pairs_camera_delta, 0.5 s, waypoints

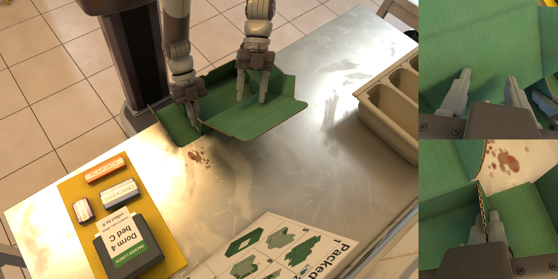R -39 -55 888, 22 87 43, -91 34 -22, 6. L 112 -114 798, -7 96 27, -100 -6 -4, 50. Base. Camera 776, 4 -48 -88

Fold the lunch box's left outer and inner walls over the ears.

R: position x=+0 y=+5 z=+9 rotation rx=-0.3 ry=+0.0 rz=-0.2 grip=-6 | L: position x=+39 y=-114 z=+51 rotation rx=+7.0 ry=-17.1 rz=-10.8 grip=+1
